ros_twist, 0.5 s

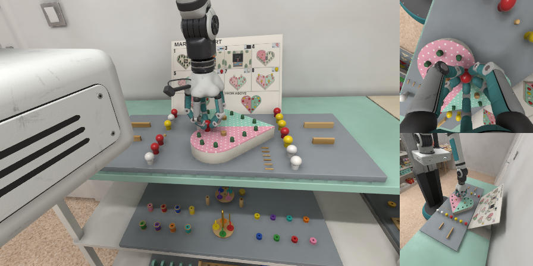R 539 17 887, 0 0 -100, 100 0 0, 26, tips 0 -20 145, 19 -7 145, 12 18 145, -12 17 146, -20 -7 145. Base. Camera 58 -228 1179, 75 42 -52, 45 -89 -8

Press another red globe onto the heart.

twist: {linear: {x: -0.107, y: 0.120, z: 0.057}, angular: {x: 0.00, y: 0.00, z: 0.00}}
gripper: {position: 0.029}
thumb: {thumb_x: 0.000, thumb_y: -0.005, thumb_z: 0.002}
index: {index_x: 0.003, index_y: -0.001, index_z: 0.002}
middle: {middle_x: 0.001, middle_y: 0.001, middle_z: 0.002}
ring: {ring_x: -0.002, ring_y: 0.001, ring_z: 0.001}
little: {little_x: -0.004, little_y: -0.002, little_z: 0.003}
cmd_vel: {linear: {x: 0.000, y: 0.000}, angular: {z: 0.000}}
